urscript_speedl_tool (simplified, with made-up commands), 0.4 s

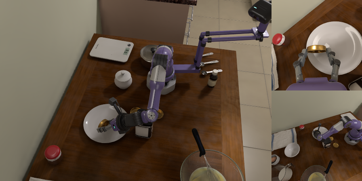R -127 964 624, -66 69 30, 61 27 75, 56. Camera 1037, 0 76 65, 100 0 0

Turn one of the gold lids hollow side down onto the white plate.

speedl(in_tool([0.059, 0.014, 0.093, -0.02, 0.45, -0.53]), a=5)
rq_move(88)
